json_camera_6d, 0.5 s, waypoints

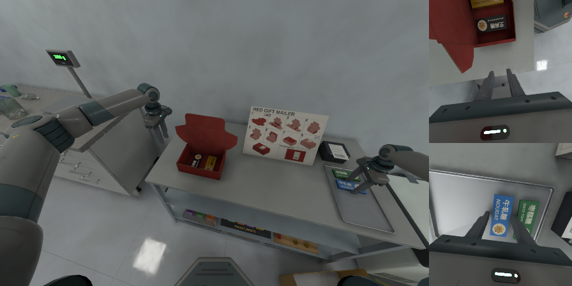R 724 225 755, 0 71 71, 26 -68 68, 64. L -276 -24 779, 0 70 71, -26 69 -68, 36. Base. Head 0 45. Camera 719, 0 -70 -71
{"right": {"position": [0.724, 0.225, 0.755], "rotation": [-0.966, -0.184, 0.184, 0.260, -0.685, 0.681], "gripper": 0.064}, "left": {"position": [-0.276, -0.024, 0.779], "rotation": [0.967, 0.182, -0.181, -0.256, 0.686, -0.681], "gripper": 0.036}, "base": [0.000, 0.000, 0.000], "head": [0.002, 0.786]}

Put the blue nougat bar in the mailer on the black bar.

{"right": {"position": [0.723, 0.228, 0.757], "rotation": [-0.966, -0.185, 0.181, 0.259, -0.690, 0.675], "gripper": 0.061}, "left": {"position": [-0.276, -0.024, 0.779], "rotation": [0.967, 0.181, -0.181, -0.256, 0.686, -0.681], "gripper": 0.036}, "base": [0.000, 0.000, 0.000], "head": [0.004, 0.786]}
